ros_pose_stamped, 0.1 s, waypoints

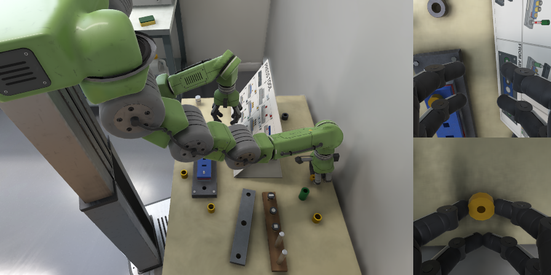R 645 -220 26, 15 -6 -99, 34 94 0, 19, tips 18 -18 147, 18 17 147, -18 7 144, -18 -6 144. L 389 85 149, 0 0 -100, 88 -48 0, 33, tips 19 25 147, 18 -24 146, -18 -24 147, -18 24 146. Base. Camera 113 -603 927, 17 62 -77, 94 -32 -5
right_pose: {position: {x: 0.6445, y: -0.2198, z: 0.0255}, orientation: {x: 0.172, y: 0.982, z: -0.015, w: 0.077}}
right_gripper: {position: 0.0190}
right_thumb: {thumb_x: 0.0182, thumb_y: -0.0178, thumb_z: 0.1467}
right_index: {index_x: 0.0184, index_y: 0.0172, index_z: 0.1467}
right_middle: {middle_x: -0.0184, middle_y: 0.0066, middle_z: 0.1435}
right_ring: {ring_x: -0.0184, ring_y: -0.0060, ring_z: 0.1438}
left_pose: {position: {x: 0.3892, y: 0.0845, z: 0.1486}, orientation: {x: 0.859, y: 0.512, z: -0.002, w: 0.001}}
left_gripper: {position: 0.0332}
left_thumb: {thumb_x: 0.0188, thumb_y: 0.0248, thumb_z: 0.1470}
left_index: {index_x: 0.0184, index_y: -0.0244, index_z: 0.1462}
left_middle: {middle_x: -0.0184, middle_y: -0.0239, middle_z: 0.1466}
left_ring: {ring_x: -0.0184, ring_y: 0.0242, ring_z: 0.1462}
base: {forward: 0.0000, left: 0.0000, turn_left: 0.000}

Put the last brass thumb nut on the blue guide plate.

right_pose: {position: {x: 0.6224, y: -0.2228, z: 0.0755}, orientation: {x: 0.113, y: 0.991, z: -0.012, w: 0.070}}
right_gripper: {position: 0.0040}
right_thumb: {thumb_x: 0.0182, thumb_y: 0.0037, thumb_z: 0.1370}
right_index: {index_x: 0.0184, index_y: -0.0133, index_z: 0.1312}
right_middle: {middle_x: -0.0184, middle_y: -0.0136, middle_z: 0.1320}
right_ring: {ring_x: -0.0184, ring_y: 0.0140, ring_z: 0.1318}
left_pose: {position: {x: 0.3889, y: 0.0846, z: 0.1484}, orientation: {x: 0.860, y: 0.510, z: -0.002, w: 0.002}}
left_gripper: {position: 0.0329}
left_index: {index_x: 0.0184, index_y: -0.0242, index_z: 0.1462}
left_middle: {middle_x: -0.0184, middle_y: -0.0240, middle_z: 0.1460}
left_ring: {ring_x: -0.0184, ring_y: 0.0243, ring_z: 0.1461}
base: {forward: 0.0001, left: -0.0001, turn_left: 0.000}
